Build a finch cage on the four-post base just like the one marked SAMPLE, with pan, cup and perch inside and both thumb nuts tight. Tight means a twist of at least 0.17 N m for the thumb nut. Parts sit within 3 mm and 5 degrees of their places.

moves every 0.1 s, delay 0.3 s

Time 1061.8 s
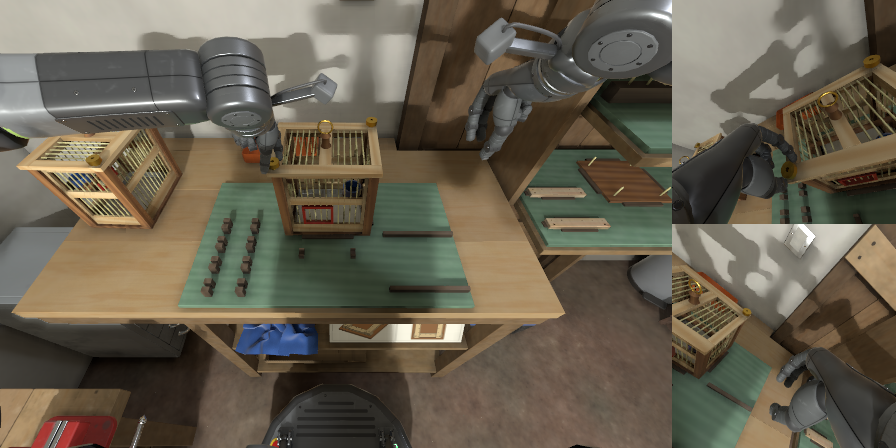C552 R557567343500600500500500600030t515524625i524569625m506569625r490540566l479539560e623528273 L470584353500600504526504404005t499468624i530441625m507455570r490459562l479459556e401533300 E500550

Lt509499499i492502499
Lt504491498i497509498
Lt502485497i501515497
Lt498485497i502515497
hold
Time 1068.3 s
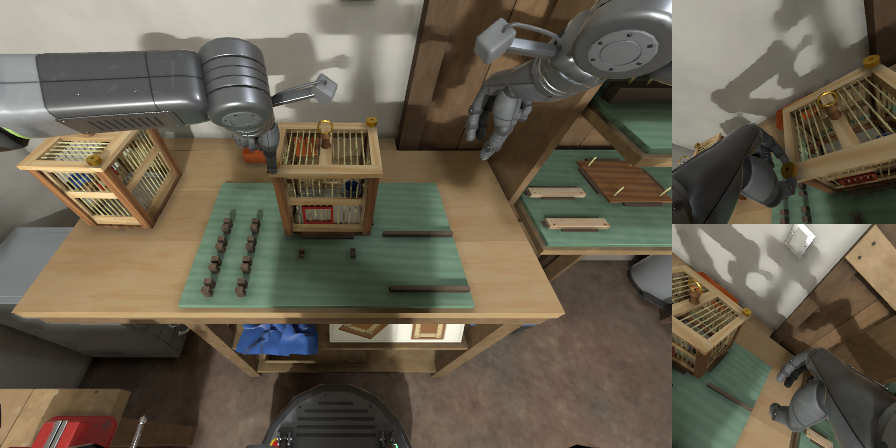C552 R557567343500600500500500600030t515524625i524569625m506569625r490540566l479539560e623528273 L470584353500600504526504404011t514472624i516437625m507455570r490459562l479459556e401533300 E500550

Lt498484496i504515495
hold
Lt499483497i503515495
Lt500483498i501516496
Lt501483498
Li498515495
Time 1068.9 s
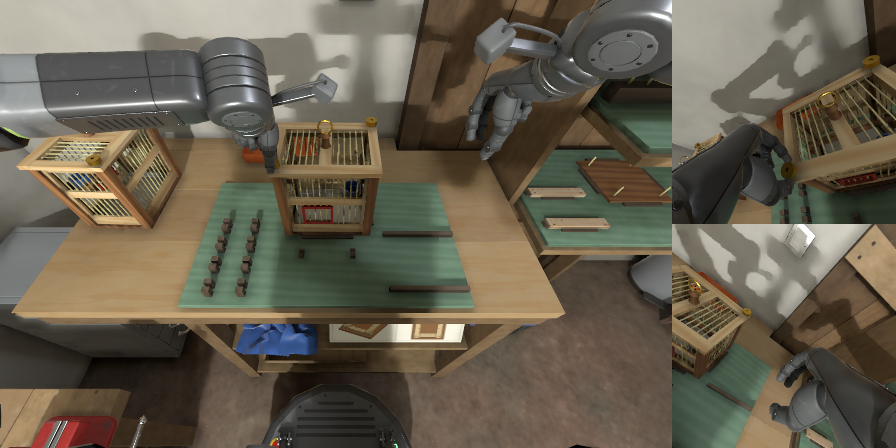C552 R557567343500600500500500600030t515524625i524569625m506569625r490540566l479539560e623528273 L470584353500600504526504404009t509471624i521439626m507455570r490459562l479459556e401533300 E500550

Lt497499500i504501499
Lt496502500i505498499
Lt498504500i502496500
Lt503506500i497494500
Lt510508500i491493500
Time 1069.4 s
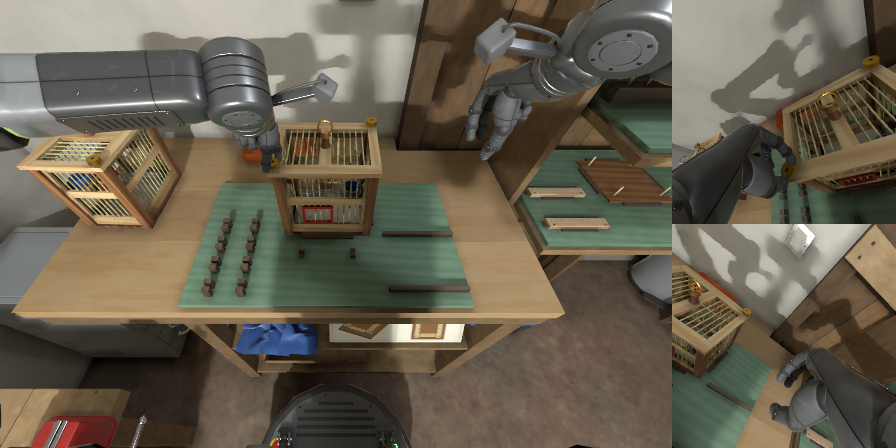C552 R557567343500600500500500600030t515524625i524569625m506569625r490540566l479539560e623528273 L470584353500600504526504404002t501466624i528443625m507455570r490459562l479459556e401533300 E500550

Lt514507500i487494500
Lt512503500i489498500
Lt507496499i494504499
Lt503488498i499512498
Lt501484497i501515497
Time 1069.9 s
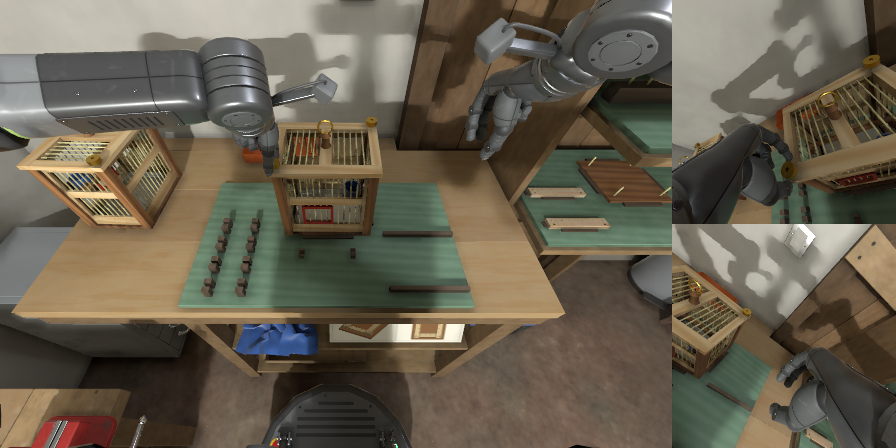C552 R557567343500600500500500600030t515524625i524569625m506569625r490540566l479539560e623528273 L470584353500600504526504404016t511475625i519434625m507455570r490459562l479459556e401533300 E500550

Lt498486497i502514497
Lt498486497i503514496
Lt498486496
Lt498485496i504514495
Lt498484496i504515495
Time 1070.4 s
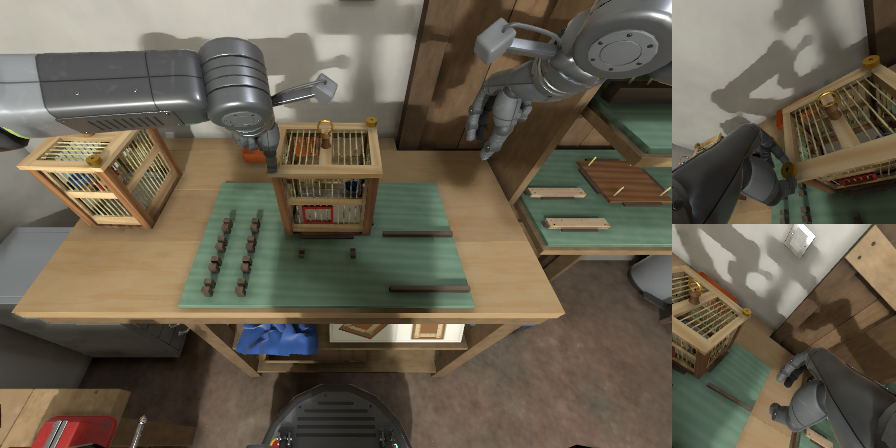C552 R557567343500600500500500600030t515524625i524569625m506569625r490540566l479539560e623528273 L470584353500600504526504403011t514472625i515438626m507455570r490459562l479459556e401533300 E500550

Lt498483497i503515495
Lt500482497i502515495
Li500515495
Lt503483497i499515495
Lt497498500i502502500
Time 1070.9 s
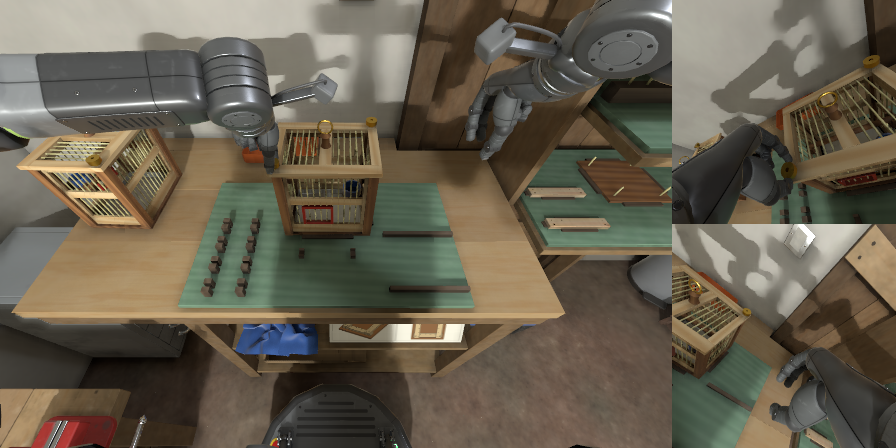C552 R557567343500600500500500600030t515524625i524569625m506569625r490540566l479539560e623528273 L470584353500600504526504404008t508470624i523439626m507455570r490459562l479459556e401533300 E500550

Lt496501500i504499500
Lt497503500i503497500
L499500499t500504500i499495500
Lt507507500i493493500
Lt513507500i488493500
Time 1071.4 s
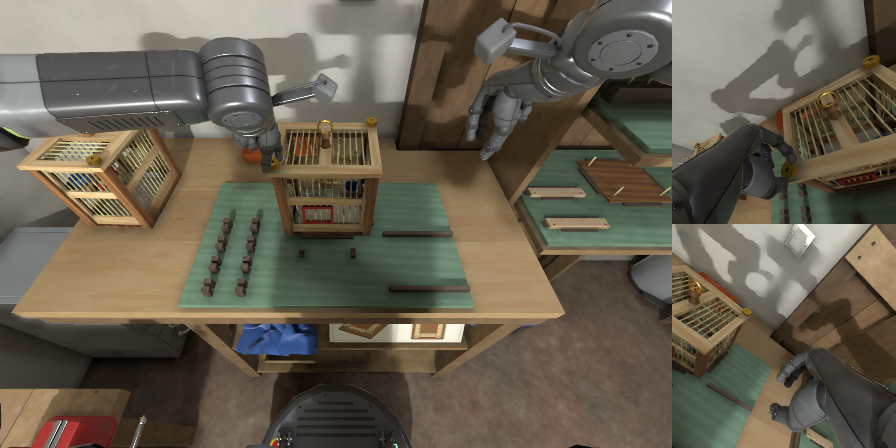C552 R557567343500600500500500600030t515524625i524569625m506569625r490540566l479539560e623528273 L470584353500600504526504404003t501467624i529442625m507455570r490459562l479459556e401533300 E500550

Lt513506500i487495500
Lt509500500i492501500
Lt504491498i497509498
Lt502485497i501515497
Lt498485497i502515496
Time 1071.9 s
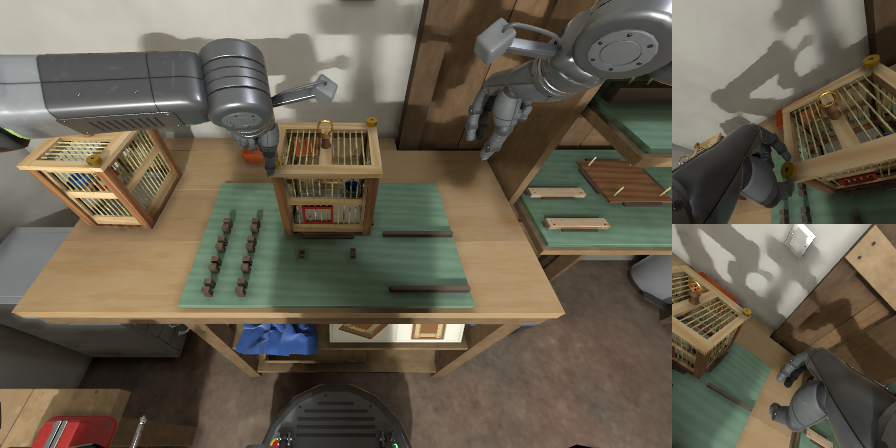C552 R557567343500600500500500600030t515524625i524569625m506569625r490540566l479539560e623528273 L470584353500600504526504404016t513476624i517433625m507455570r490459562l479459556e401533300 E500550

hold
Li503514496
Lt499485497i504514496
Lt498484497
Lt498483497i503515496
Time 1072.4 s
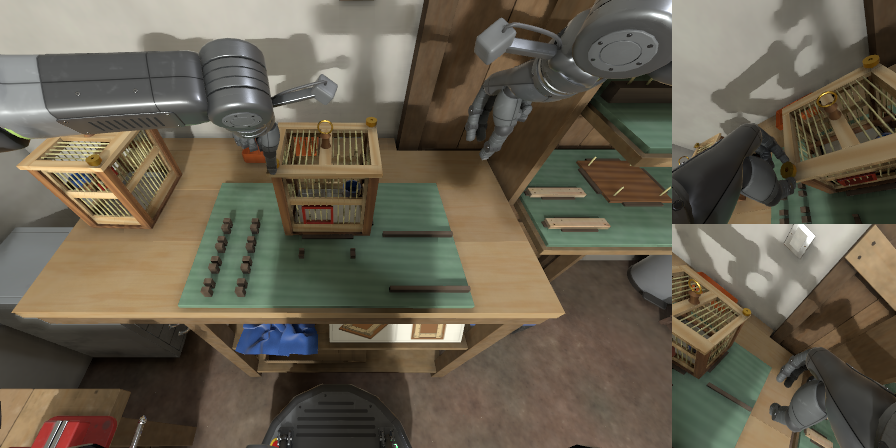C552 R557567343500600500500500600030t515524625i524569625m506569625r490540566l479539560e623528273 L470584353500600504526504404011t513472624i516438625m507455570r490459562l479459556e401533300 E500550

Lt499483497i502515496
Lt500483497i501516495
Lt502483497i500516495
Lt497497499i504503499
Lt496499500i504501500
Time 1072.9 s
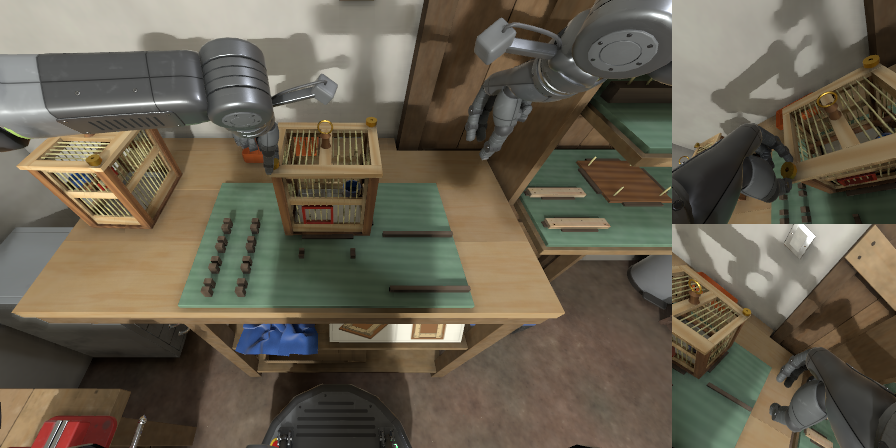C552 R557567343500600500500500600030t515524625i524569625m506569625r490540566l479539560e623528273 L470584353500600504526504404007t506469625i524440626m507455570r490459562l479459556e401533300 E500550

Lt496502500i504498500
Lt499503500i501497500
Lt505506500i496494500
Lt511508500i489493500
Lt514507500i487494500
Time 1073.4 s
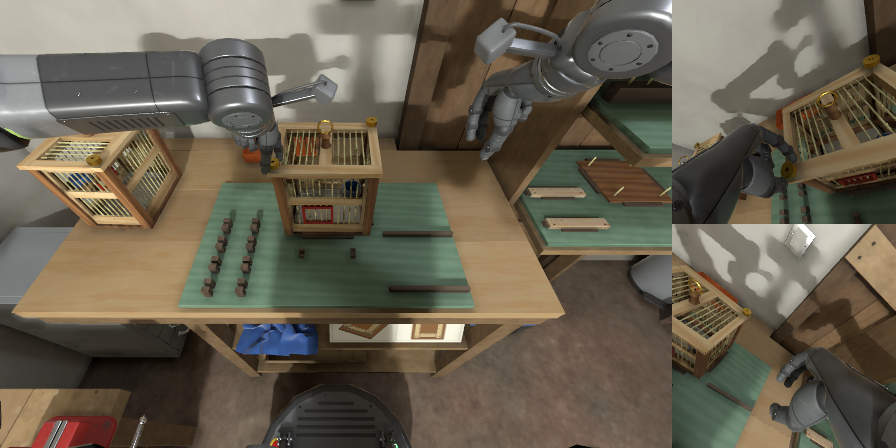C552 R557567343500600500500500600030t515524625i524569625m506569625r490540566l479539560e623528273 L470584353500600504526504404005t499468624i531441626m507455570r490459562l479459556e401533300 E500550

Lt510502499i490499499
Lt506494499i496506499
Lt503487498i500513497
Lt502485497i501515496
Lt498486497i502514496
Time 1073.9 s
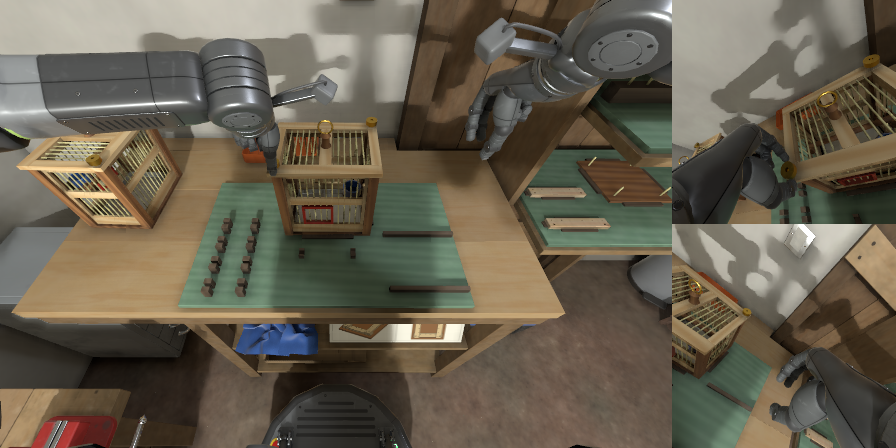C552 R557567343500600500500500600030t515524625i524569625m506569625r490540566l479539560e623528273 L470584353500600504526504404015t514475624i516434625m507455570r490459562l479459556e401533300 E500550

hold
Lt497485497i503514496
Li504514496
Lt498484497i504515496
Lt499483497i504515496
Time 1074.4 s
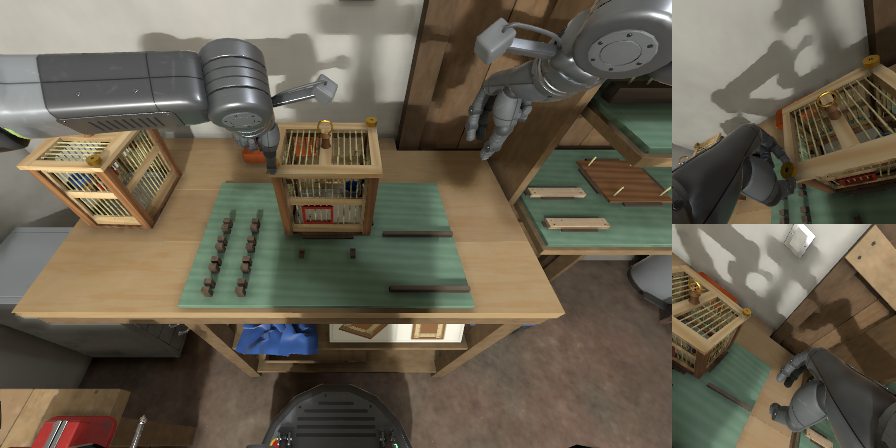C552 R557567343500600500500500600030t515524625i524569625m506569625r490540566l479539560e623528273 L470584353500600504526504404010t512472624i517438625m507455570r490459562l479459556e401533300 E500550

Lt500483497i501515495
Lt502483497i500515495
Li498515495
Lt497499500i503501500
Lt496502500i504498500
